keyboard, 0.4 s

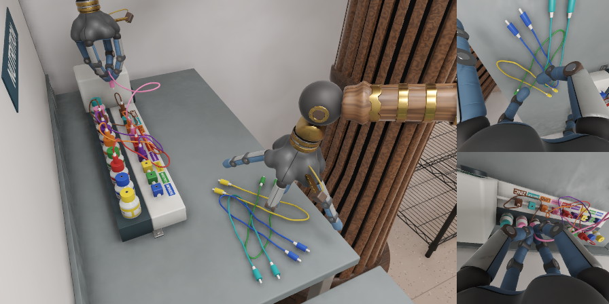R -357 480 957, 10 99 -13, -8 -13 -99, 0, tips 0 -9 178, 14 -1 179, 0 8 179, -6 -1 179. L 123 607 579, -17 98 10, -50 0 -87, 26, tips 0 23 163, 145 0 158, 0 -23 163, -147 0 157. Base. Camera 1562, 0 63 78, 100 -1 0

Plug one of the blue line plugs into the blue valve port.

R> a43 f27 s14 i2 j2 L> d51 f26 s69 k5 q4 l9
